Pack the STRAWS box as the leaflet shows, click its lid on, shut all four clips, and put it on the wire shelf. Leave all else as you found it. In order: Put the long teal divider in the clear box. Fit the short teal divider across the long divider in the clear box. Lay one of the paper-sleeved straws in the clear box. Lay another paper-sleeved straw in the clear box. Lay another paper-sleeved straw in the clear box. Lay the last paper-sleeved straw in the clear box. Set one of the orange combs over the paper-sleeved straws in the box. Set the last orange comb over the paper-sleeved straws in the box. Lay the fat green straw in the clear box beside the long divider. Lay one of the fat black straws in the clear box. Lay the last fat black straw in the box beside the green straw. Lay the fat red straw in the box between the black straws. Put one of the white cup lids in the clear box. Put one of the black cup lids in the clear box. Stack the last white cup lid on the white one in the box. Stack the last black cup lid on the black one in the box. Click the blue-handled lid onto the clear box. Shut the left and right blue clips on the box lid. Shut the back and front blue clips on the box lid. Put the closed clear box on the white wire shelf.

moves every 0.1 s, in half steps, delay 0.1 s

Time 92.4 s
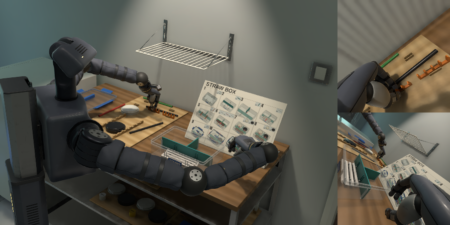C525 R576698577484587547470450581026t515526624i524567625m506567625r490540566l478539559e528677497 L489719724500600500444500417000t515464624i516446625m507456574r490460566l479461559e399649687

Lt501489497
Li502511496m500500497r500500497
Lm500500497r500500497l501499497
Lm500500497
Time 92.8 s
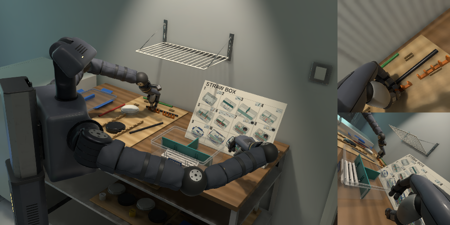C525 R576698577484587547470450581026t515526624i524567625m506567625r490540566l478539559e528677497 L489719724500600500444500417000t515463624i517446625m507456570r490460562l479461556e399649687

Lm500500497r500500497
Lm500500497r500500497l500500498
L500498500
L500488500m500500497r500499497l500500498
L498476500
